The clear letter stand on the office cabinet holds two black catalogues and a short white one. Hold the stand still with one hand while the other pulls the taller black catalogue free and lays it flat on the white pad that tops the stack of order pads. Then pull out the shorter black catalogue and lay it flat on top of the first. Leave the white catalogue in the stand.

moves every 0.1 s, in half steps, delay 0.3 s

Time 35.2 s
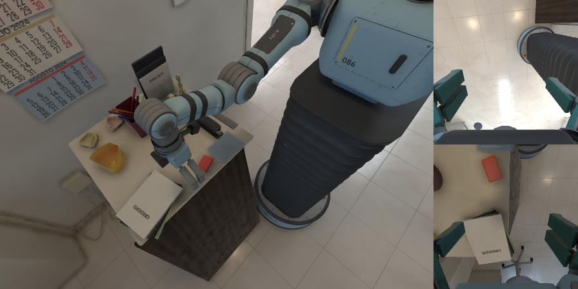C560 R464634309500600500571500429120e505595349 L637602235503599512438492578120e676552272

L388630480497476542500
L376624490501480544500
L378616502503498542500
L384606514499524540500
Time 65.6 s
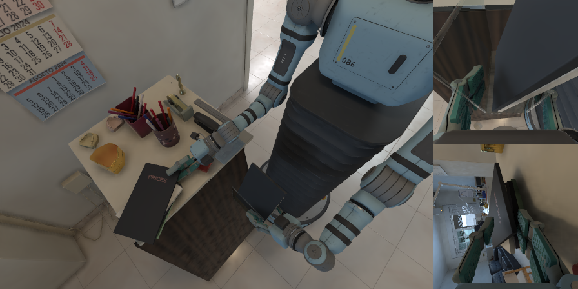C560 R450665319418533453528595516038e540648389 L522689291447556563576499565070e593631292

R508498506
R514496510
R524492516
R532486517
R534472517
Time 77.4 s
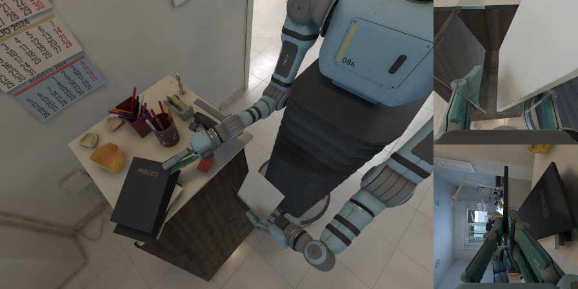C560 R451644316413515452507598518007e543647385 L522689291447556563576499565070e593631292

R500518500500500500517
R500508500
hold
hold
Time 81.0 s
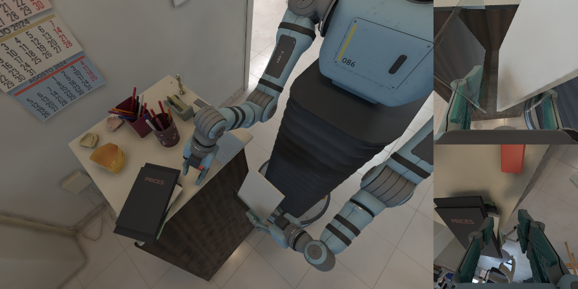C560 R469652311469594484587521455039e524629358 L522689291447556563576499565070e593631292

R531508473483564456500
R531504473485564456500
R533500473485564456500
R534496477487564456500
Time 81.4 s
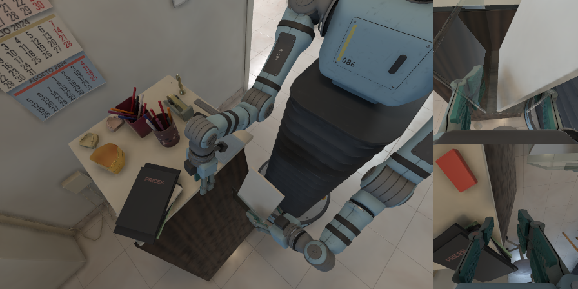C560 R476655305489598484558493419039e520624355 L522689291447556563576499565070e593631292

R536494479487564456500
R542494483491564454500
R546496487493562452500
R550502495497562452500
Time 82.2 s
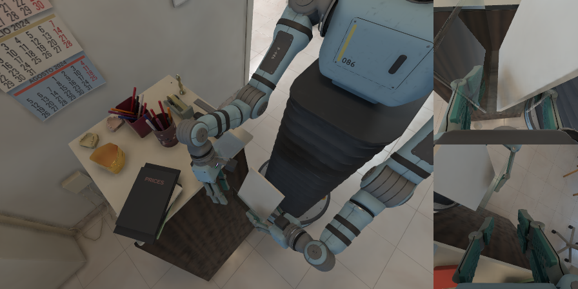C560 R492655298527589464458477412039e516623358 L522689291447556563576499565070e593631292

R530508509504526476500
R516504506502512488500
R506502504
hold
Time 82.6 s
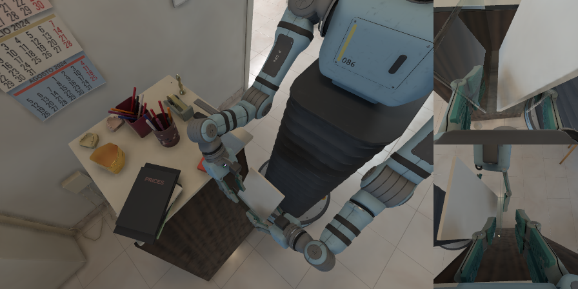C560 R502657299536583458427497432031e521631363 L522689291447556563576499565070e593631292

hold
R504506496
R508516492500500498495
R516530484
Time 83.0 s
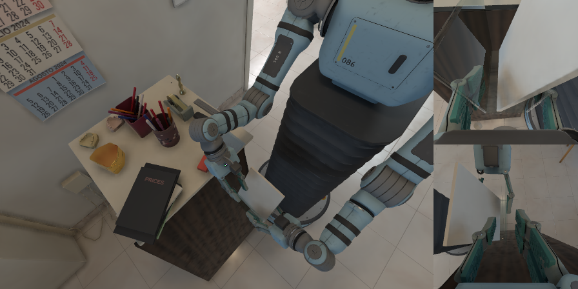C560 R503658300537582457425500434031e522632365 L522689291447556563576499565070e593631292

R520538480500500500495
R520542478
R518538480
R514528484
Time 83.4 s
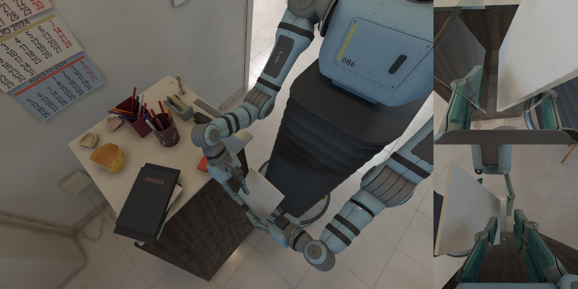C560 R505662297538582457425501434025e523632364 L522689291447556563576499565070e593631292

R510516492
R506508498
hold
hold
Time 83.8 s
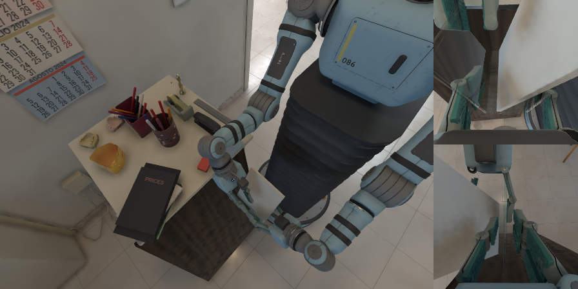C560 R509669294538582458425501434024e527633362 L522689291447556563576499565070e593631292

R500498500498500500476
hold
R500500500500500500500
hold
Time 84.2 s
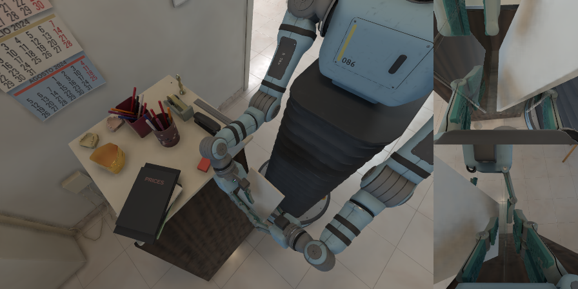C560 R509670293538582457425500434024e527633362 L522689291447556563576499565070e593631292

hold
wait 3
L502498500500500500526
hold
L502498502
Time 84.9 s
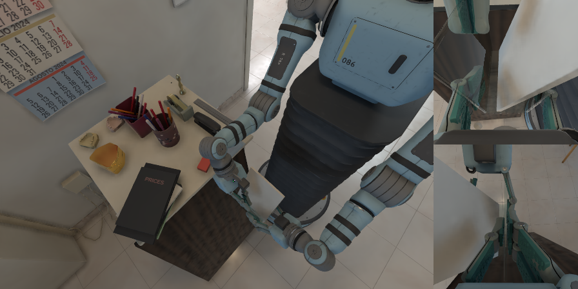C560 R509670293538582457425500434004e527633362 L522689291446556563576499565070e593631292

hold
hold
hold
L504494494500500500504
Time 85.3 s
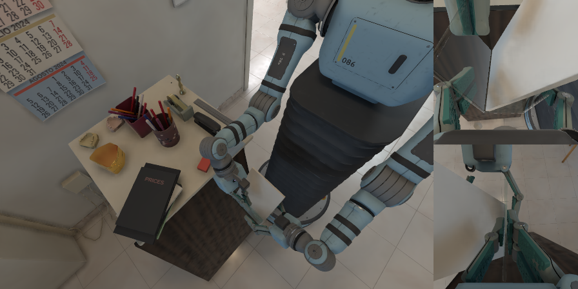C560 R509670293538582457425500434004e528633362 L522688291446556563576499565096e593631292

L514486484
L525474469500500500510
L539460457
L549450447502502502510
L551448445502502502500
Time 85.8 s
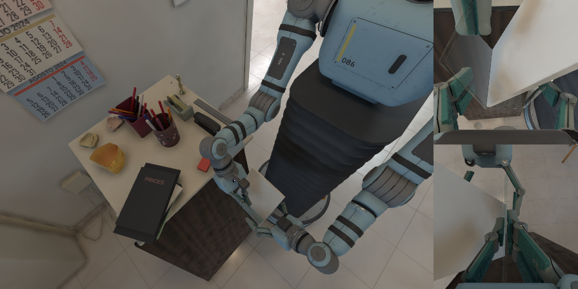C560 R509670293538582457425500434004e528633362 L524687289446556563576499565102e594632292

L545454449502502500506
L533466463
L520478478
L508490492
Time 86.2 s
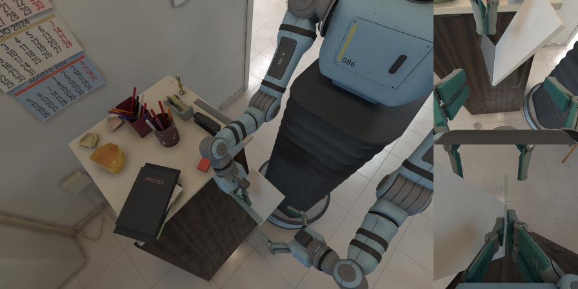C560 R509670293538582457425500434004e527633362 L533677278446556563576500565118e602634287

hold
hold
R492486502500504500500
R482474504502510500500
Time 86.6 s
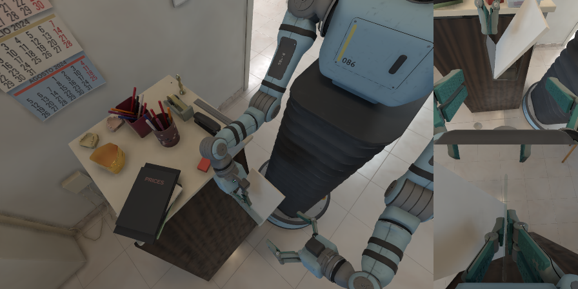C560 R509670293538582457425500434004e528633362 L536673274447556563576499565120e605632284

R468456507502516500500
R454438511502524500500
R438424517502530500500
R428418521502534498500
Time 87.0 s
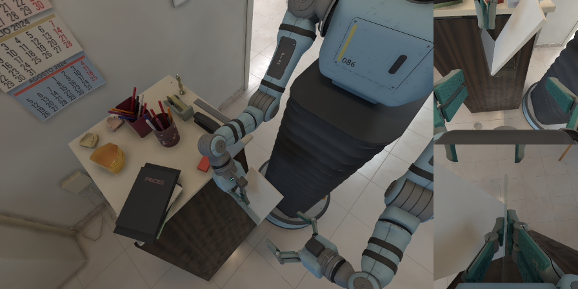C560 R506667294535582456422500438004e527633362 L536673274447556564576499565120e605632283

R423418532500538498500
R421422540500540500500
R421428552500540502500
R425436562500536500500
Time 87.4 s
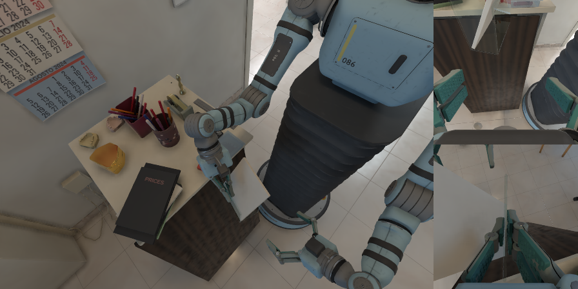C560 R494651297526583450410502457004e519630364 L536673274447556564576499565120e605632283

R429442571500534500500
R434444581500534500500
R442448587502530500500
R450446593502524500500
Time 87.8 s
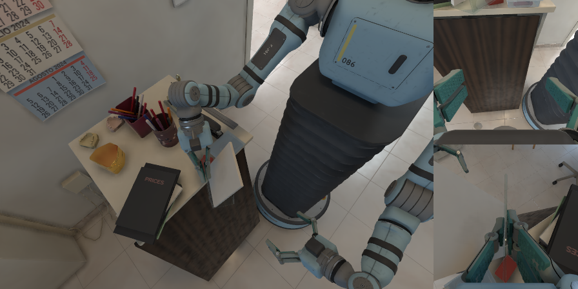C560 R478637309511583445401501483004e508626372 L536673274447556564576499565120e605632283

R458442593500520500500
R464440593500516500500 L502498500
R468434597502514500500
R472432595502512500500
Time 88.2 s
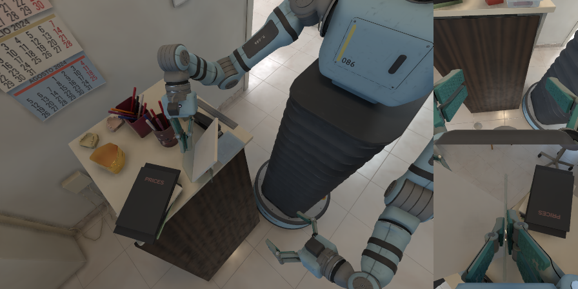C560 R466626327499583444400501503004e497621388 L536673274447556564576499565120e605632283

R472430593502510500500
R470430593500508500500
R466434593500508500500
R462438595500510502500
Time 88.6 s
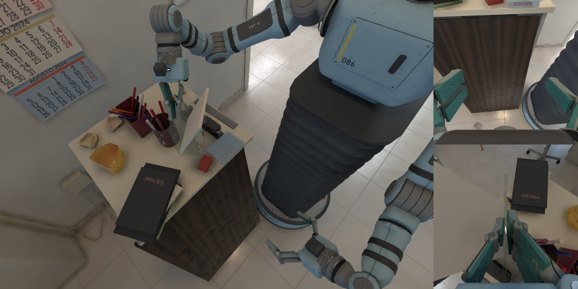C560 R460612346494583444401501513004e490610408 L536673274447556564576499565120e605632283

R456444597500512502500
R452454599500514502500
R446466601502514500500
R442476601502516500500
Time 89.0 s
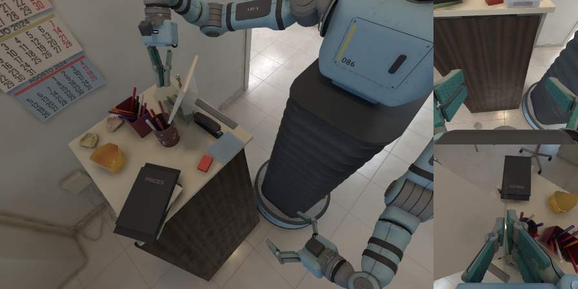C560 R453599365491583444402501518004e489596425 L536673274447556564576499565120e605632283

R440488603502518502500
R442498603502520502500
R444506605502520502500
R446514603502522502500
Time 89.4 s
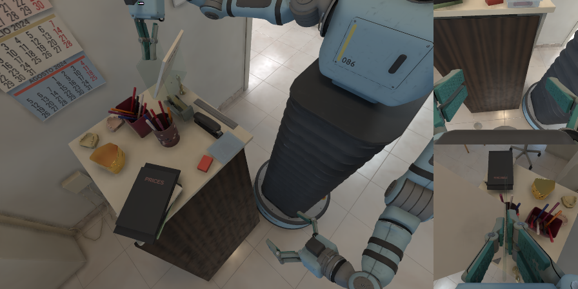C560 R441593385487582445404503527004e491586434 L537673274447556564576499565120e605632283

R446524603504524502500
R450536597504526500500
R454552589504526500500
R458568577504528500500
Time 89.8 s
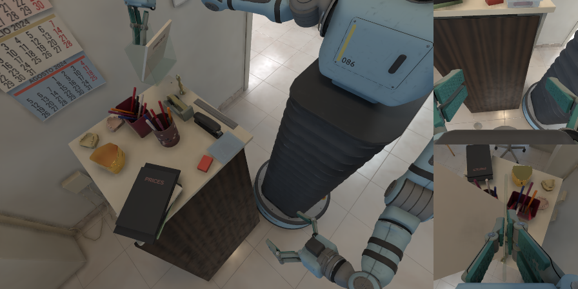C560 R430596407479582447408502540004e492581438 L536673274447556564576499565120e605632283

R461584563504530500500
R467594547504528500500
R477602530502526500500
R484604518502522500500
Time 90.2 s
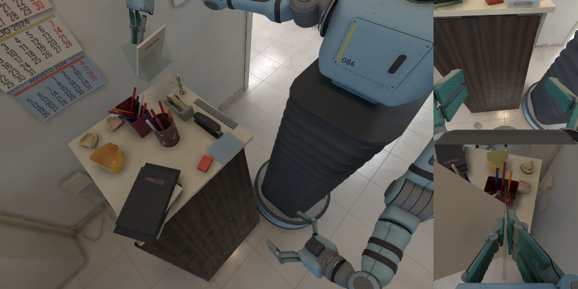C560 R420608423470582452417502555004e492580437 L536673274447556564576499565120e605632283

R492602508502516500500
R498594502502510500500
R502580500
R504568500
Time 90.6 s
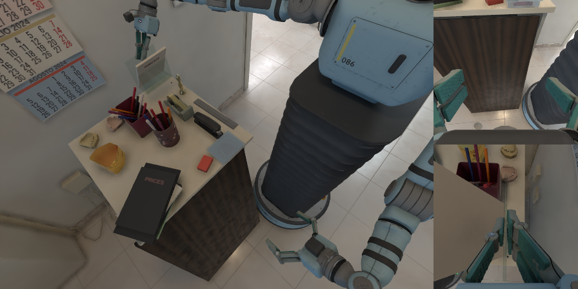C560 R415629429462582458427501568004e495585441 L536673274447556564576499565120e605632283

R504552500
R504538502
R504520502
R504510502
